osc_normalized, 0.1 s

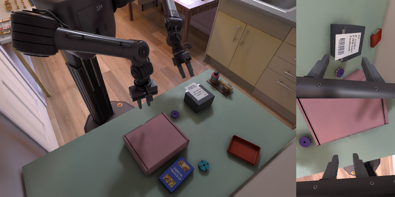R 461 -106 174, 0 0 -100, -55 -84 0, 30. L 525 214 137, 65 -28 -71, 65 -28 71, 70. Base. Camera 763 -484 805, -38 51 -77, 82 57 -3

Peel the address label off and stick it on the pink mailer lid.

[0.000, 0.000, 0.000, 0.000, 0.000, 0.000, 0.45, 0.055, -0.009, -0.060, 0.005, -0.004, 0.005, -0.27, 0.000, 0.000, 0.000]
